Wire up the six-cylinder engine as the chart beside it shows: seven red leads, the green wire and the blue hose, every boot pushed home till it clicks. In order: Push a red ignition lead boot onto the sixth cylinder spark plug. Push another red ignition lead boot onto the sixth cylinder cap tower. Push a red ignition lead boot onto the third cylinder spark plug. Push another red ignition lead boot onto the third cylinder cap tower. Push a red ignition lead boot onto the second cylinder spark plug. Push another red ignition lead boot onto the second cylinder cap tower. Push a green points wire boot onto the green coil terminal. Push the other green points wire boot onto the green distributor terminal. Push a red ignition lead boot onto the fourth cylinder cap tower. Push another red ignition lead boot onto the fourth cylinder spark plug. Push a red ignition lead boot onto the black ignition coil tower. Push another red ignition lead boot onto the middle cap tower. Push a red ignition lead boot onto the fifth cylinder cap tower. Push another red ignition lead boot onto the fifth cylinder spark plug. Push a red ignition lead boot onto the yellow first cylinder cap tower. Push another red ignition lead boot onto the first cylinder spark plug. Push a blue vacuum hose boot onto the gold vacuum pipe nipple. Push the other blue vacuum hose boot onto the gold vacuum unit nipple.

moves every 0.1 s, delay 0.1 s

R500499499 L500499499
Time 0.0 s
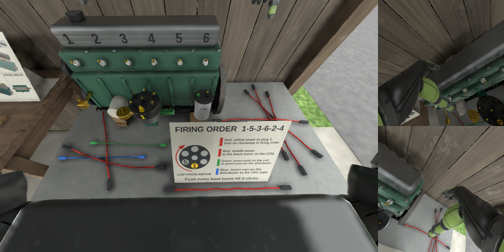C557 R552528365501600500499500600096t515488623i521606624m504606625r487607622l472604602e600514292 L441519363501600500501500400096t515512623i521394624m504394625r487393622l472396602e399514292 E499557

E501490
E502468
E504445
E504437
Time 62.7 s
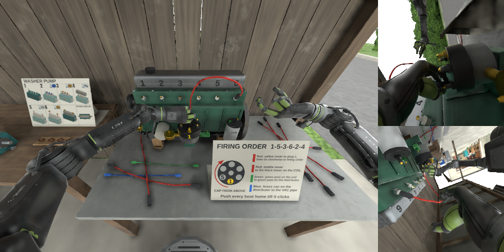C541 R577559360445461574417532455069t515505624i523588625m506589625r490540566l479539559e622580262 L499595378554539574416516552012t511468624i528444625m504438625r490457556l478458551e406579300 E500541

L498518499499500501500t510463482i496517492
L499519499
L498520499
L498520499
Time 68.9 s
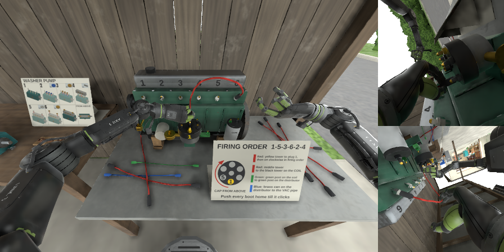C541 R577559360445461574417532455069t515505624i523588625m506589625r490540566l479539559e623580261 L500590377556530577419496559011t516467624i522440626m509442625r490458556l478458551e405575300 E500541

L498506498
L497509501t503461480i490518492
L497511502500500500500
L497514502t506460479
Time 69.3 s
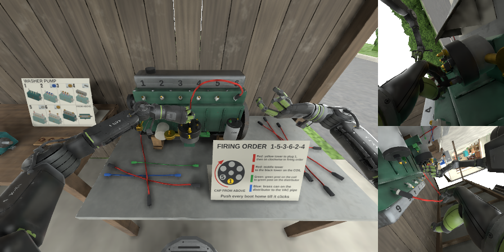C541 R577559360445461574417532455069t515505624i523588625m506589625r490540566l479539559e623580262 L500591377556529577420497560010t514467624i528443625m507442625r490457556l478458551e405577300 E500541

L498516502
L498517502
L498518502t507461480m498519489
hold
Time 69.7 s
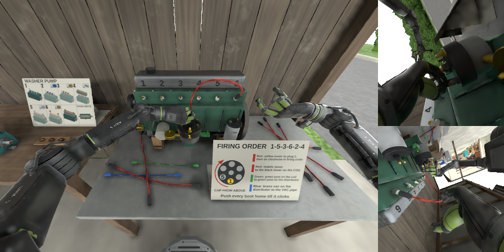C541 R577559360445461574417532455069t515505624i523588625m506589625r490540566l479539559e623580263 L500592378557527578420497560010t512467624i526443625m507442625r490457556l478458551e406579300 E500541

L498514502
L498507502
L498502502
L498499502
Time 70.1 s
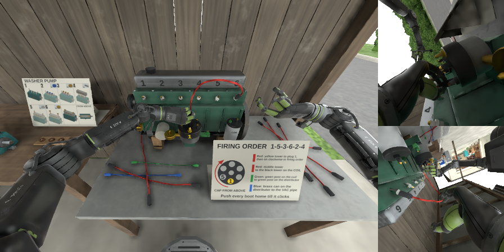C541 R577559360445461574417532455069t515505624i523588625m506589625r490540566l479539559e623580262 L500592377557529577420497560010t511467624i525443625m504442625r490457556l478458551e406579300 E500541

L499499502
hold
hold
hold
L498500501t504472488i496514494m501513493
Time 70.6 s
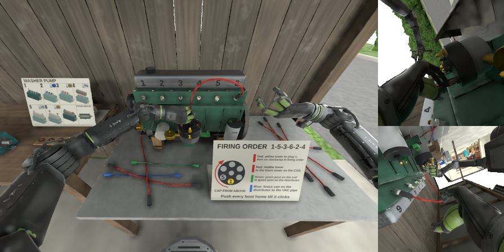C541 R577559360445461574417532455069t515505624i523588625m506589625r490540566l479539559e623580262 L500592377556530577420497560010t513467624i526442625m504442625r490457556l478458551e405577300 E500541

L498499500t501491498i499504499m500504499
Lt500501500i500499500m500499500
L496499498t500503500i500497500m499497500
L491496489t500505499i500495499m499495499
L484492479t501516499i501483499m500482499r500501502l500500503
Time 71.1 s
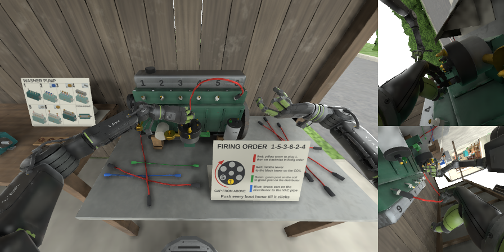C541 R577559360445461574417532455069t515505624i523588625m506589625r490540566l479539559e623580261 L499591376556530577420497559015t513470624i526439625m504439626r490457556l478458551e405577299 E500541

L478487468t501525500i500473500m501472500r500502506l500501504
R499498497 L474485462t502521500i499478500m502478500r500501504l501503504
R500499495498500499500 L474485461t501511500i497488500r500503504l501502504
R501501492496500499500 L475485463499501500500m501497500r500502504l500500503
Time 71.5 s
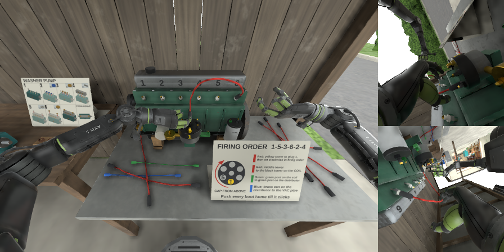C541 R577559359445461574417532455069t515505624i523588625m506589625r490540566l479539559e623579261 L489586363556530578419497559065t514493624i526413625m505413625r490459561l478460556e392574291 E500541

R500501485491499497500 L478485468497502501500l500500503
R498500478486499495500 L481484472496503502500m501500500
R491498475484499494500 L480482475496504502500r500499501
R484497474484498495500 L478480476497504502500r500499501
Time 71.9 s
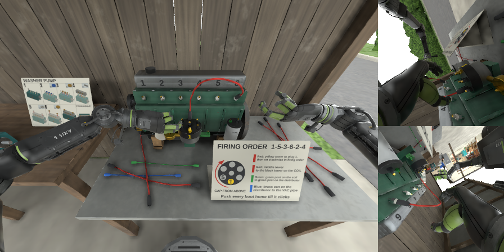C541 R577560353443477579418528449069t515505624i523588625m506588625r490540566l479539559e627574255 L480580349557534575421497562068t515495624i524412625m506412625r490461564l478461559e381568280 E500541

R480494474484498495500 L477479477497503501500r500499501
R477493473483498494500 L476479478496502501500
R475492472483498494500 L475478478496502502500r500500501
R474493472484499495500 L476478477496503502500
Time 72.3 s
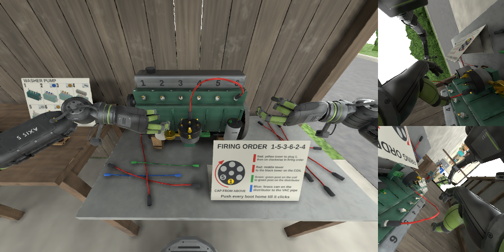C541 R568559342440501580422521442069t515505624i523588625m506588625r490540566l479539559e631565248 L470572340559539571424499565068t515495624i524412625m506412625r490460566l478461559e375563271 E500541

R474493472484499495500 L477479476496503502500
R474493471483498495500 L477480476497502502500
R475494471483498495500 L477481476497501502500
R477495472483498495500 L479483477497501503500
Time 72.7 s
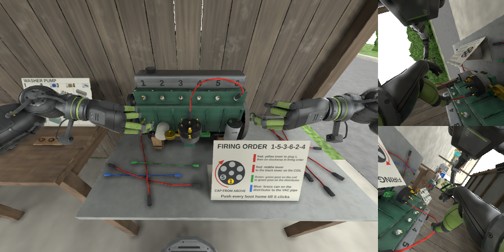C541 R557558330440525576424511436069t515505624i523588625m506588625r490540566l479539559e632560245 L460563330560544566426500567068t515495624i524411625m507412625r490460566l478461559e370558262 E500541

R481496475484499495500 L482486479497501503500
R485497479486499495500 L486488482497501502500
R490498486489499496500 L492493488
R495498492492499498500 L496496494499500501500
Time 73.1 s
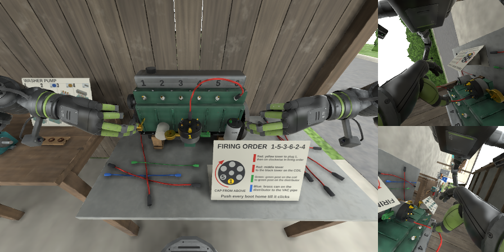C541 R549557320442545568425502434069t515505624i523588625m506589625r490540566l479539559e632559248 L453558321559549564427500568068t515495624i524411625m507412625r490460566l478461559e367555253 E500541

R498499497495499499500 L498498498
hold
R500499499500500500500
R500499499
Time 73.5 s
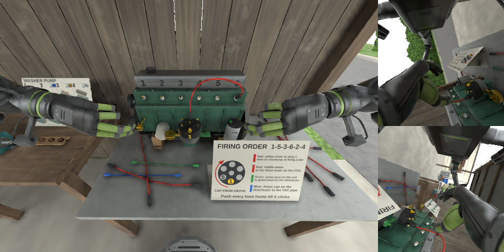C541 R548557319442550564425499434069t515505624i523588625m506588625r490540566l479539559e631560251 L452557320559550564427500568068t515495624i524412625m507412625r490460566l478461559e367555252 E500541

hold
B501497498
B502492495
B502486492
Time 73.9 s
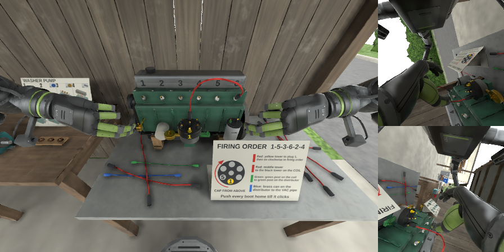C541 R548557319443550565425500434069t515505624i523588625m506588625r490540566l479539559e631560251 L452557321559550564427500568068t515495624i524411625m507412625r490460566l478461559e367555252 E500541

R504500500 B503481489
B505475486
B506470483
B507465480
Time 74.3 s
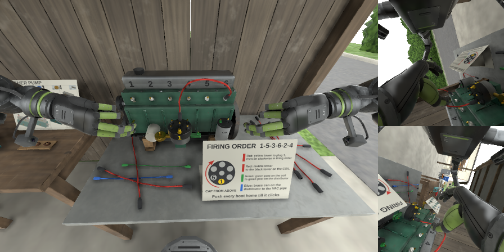C541 R549557319443550565425500434069t515505624i523588625m506588625r490540566l479539559e630560251 L452557321559550564427500568068t515495624i524412625m507412625r490460566l478461559e366555251 E500541

B507460476
B508455474
B509451472
B509448470
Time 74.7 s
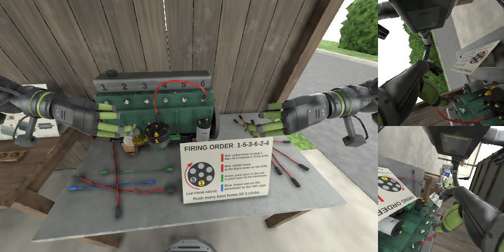C541 R548557319442550565425500434069t515505624i523588625m506588625r490540566l479539559e629560251 L452557321559550564427500568068t515495624i524412625m507412625r490460566l478461559e365555250 E500541

B509444467
B510441465
B511438464
B511435463
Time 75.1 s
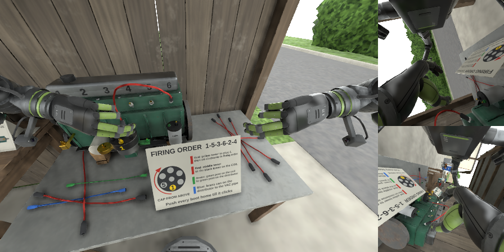C541 R548557319442550565425500434069t515505624i523588625m506588625r490540566l479539559e628560252 L452557321559550564427500568068t515495624i524411625m507412625r490460566l478461559e364555249 E500541

B511433461
B511432460
B511432460
B511431460
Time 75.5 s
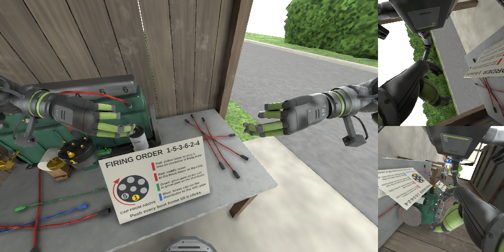C541 R548557319442550565425499434069t515505624i523588625m506588625r490540566l479539559e627560252 L452557320559550563427500568068t515495624i524412625m507412625r490460566l478461559e363555249 E500541

L500499498 B512431460
B512432461
B511434462
B511435462
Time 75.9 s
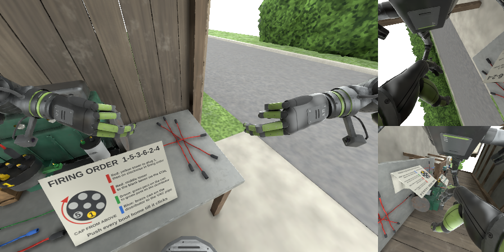C541 R548557319442550565425499434069t515505624i523588625m506588625r490540566l479539559e627560251 L452557320559550564427500568068t515495624i524411625m507412625r490460566l478461559e362555249 E500541

B510437463
B510439465
B510442467
B510446469
